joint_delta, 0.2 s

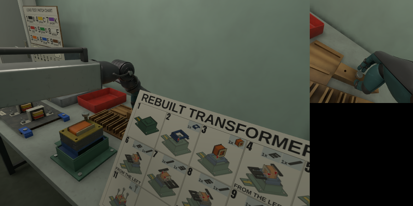R joints 10 89 296 0 -51 1, 929 -133 68, 1 0 -100, 98 -18 1, 30, tips 15 24 122, 24 68 123, 6 71 123, -8 31 78, -18 32 70. Torso joints 633. Base. Camera 410 -506 402, 79 45 -42, 53 -84 8

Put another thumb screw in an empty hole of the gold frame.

R500500500500500500491t500504500i500493499m500495500r500500499l501500500 B500500500
